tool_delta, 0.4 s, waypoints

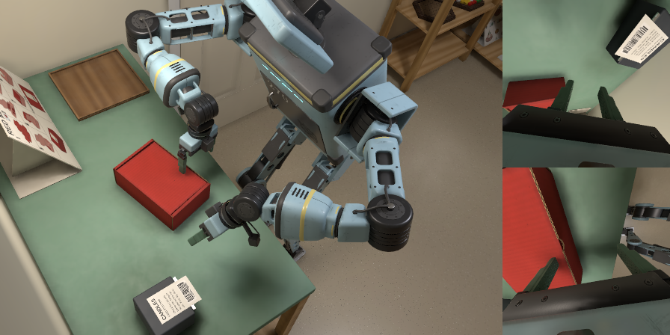R -31 1223 891, -4 100 -5, 63 6 77, 110. L -5 1168 605, -55 83 -3, -58 -41 -71, 46. Base. Camera 2128, 9 81 58, 99 -11 0

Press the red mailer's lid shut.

R510483476497500500460 L550523497466516523505 B500500500
